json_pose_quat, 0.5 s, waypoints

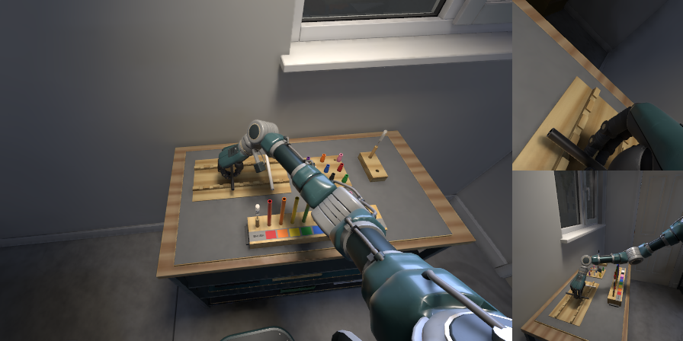R 628 -15 60, 11 0 -99, 8 100 1, 6, tips 15 36 124, 24 57 126, 6 57 125, -10 41 58, -21 40 53. Base. Head -10 52. Camera 129 -15 716, 60 -11 -79, -18 -98 0
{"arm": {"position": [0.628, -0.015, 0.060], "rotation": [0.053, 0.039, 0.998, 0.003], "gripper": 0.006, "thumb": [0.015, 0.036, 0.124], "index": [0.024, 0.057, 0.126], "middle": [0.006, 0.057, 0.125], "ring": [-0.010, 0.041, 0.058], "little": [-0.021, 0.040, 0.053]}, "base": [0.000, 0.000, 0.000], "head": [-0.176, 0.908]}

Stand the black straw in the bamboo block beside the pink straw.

{"arm": {"position": [0.591, -0.091, 0.115], "rotation": [-0.065, 0.138, 0.984, 0.095], "gripper": 0.000, "thumb": [0.017, 0.049, 0.120], "index": [0.023, 0.050, 0.123], "middle": [0.006, 0.050, 0.122], "ring": [-0.011, 0.044, 0.055], "little": [-0.022, 0.041, 0.051]}}
